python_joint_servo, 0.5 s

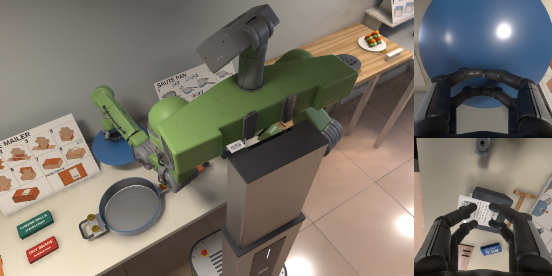R joints -19 -55 81 90 115 154 115, 328 -113 958, 0 0 -100, 95 32 0, 20, tips 19 -18 147, 18 18 146, -18 18 147, -18 -18 147. L joints 14 7 53 52 124 144 24, 556 314 957, 3 0 -100, -8 100 0, 0, tips 17 8 131, 18 -8 131, -18 -5 129, -18 5 130. Torso joints 759. Base. Camera -461 367 2041, 58 -28 -77, -47 -88 -3
right.servo_j([-0.332, -0.962, 1.409, 1.565, 2.002, 2.689, 2.009])
right.gripper.move(0.020)
right.move_thumb(0.019, -0.018, 0.147)
right.move_index(0.018, 0.018, 0.146)
right.move_middle(-0.018, 0.018, 0.147)
right.move_ring(-0.018, -0.018, 0.147)
left.servo_j([0.246, 0.129, 0.923, 0.910, 2.157, 2.512, 0.411])
left.gripper.move(0.000)
left.move_thumb(0.017, 0.008, 0.131)
left.move_index(0.018, -0.008, 0.131)
left.move_middle(-0.018, -0.005, 0.129)
left.move_ring(-0.018, 0.005, 0.130)
torso.move(0.759)
base.move(0.000, 0.000, 0.000)

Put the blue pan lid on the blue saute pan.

right.servo_j([-0.331, -0.960, 1.407, 1.564, 2.003, 2.688, 2.009])
right.move_thumb(0.019, -0.017, 0.146)
right.move_index(0.018, 0.019, 0.146)
right.move_middle(-0.018, 0.019, 0.147)
right.move_ring(-0.018, -0.019, 0.147)
left.servo_j([0.480, -0.116, 1.137, 0.985, 2.120, 2.588, 0.117])
left.move_thumb(0.019, -0.011, 0.116)
left.move_index(0.017, 0.021, 0.105)
left.move_middle(-0.018, 0.021, 0.109)
left.move_ring(-0.018, -0.021, 0.109)
